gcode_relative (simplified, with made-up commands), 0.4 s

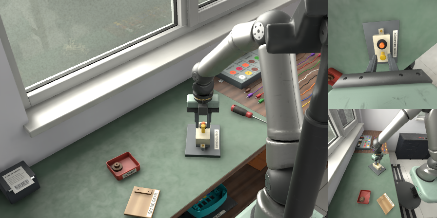R 482 -146 97, 0 0 -100, -72 -69 0, 30. Base. Camera -283 645 1026, 62 -49 -61, -66 -75 -6

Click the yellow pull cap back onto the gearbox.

G91 G1 X0.1 Y0.3 Z4.8
